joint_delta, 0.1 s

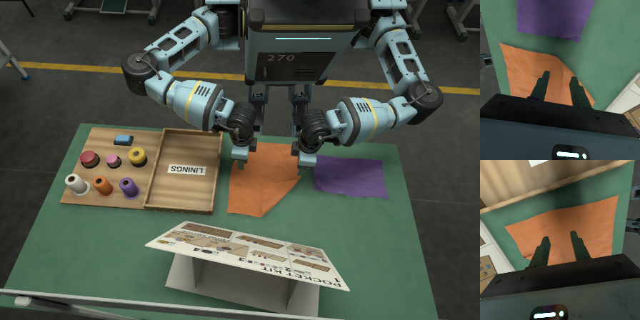R joints 115 46 -99 116 87 -82 -11, 440 -192 97, 0 1 -100, -99 14 0, 40. L joints 106 13 -88 94 83 -91 -18, 464 2 96, 0 0 -100, 99 -15 0, 40. Torso joints 434. Base. Camera 947 -206 920, -52 1 -85, 1 100 0

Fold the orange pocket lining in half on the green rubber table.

R499512500497499498486500 L499485501484497502499500 B500500500
